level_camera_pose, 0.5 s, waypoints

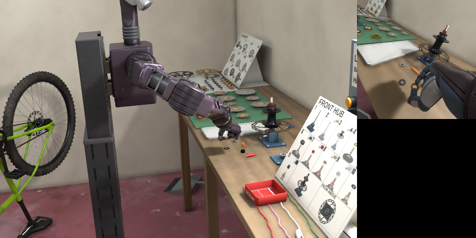R 146 618 1643, -19 93 32, 86 0 51, 7, tips 15 25 90, 15 52 93, 5 37 56, -8 35 50, -18 34 45. Base. Camera 673, -2 30 95, 100 6 0
R536654661481593532586500551007t500500500i500500500m500500500r500500500l500500500 B500500500

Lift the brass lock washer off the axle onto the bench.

R536668660481593532586500551005t500502499i499498499l500500501
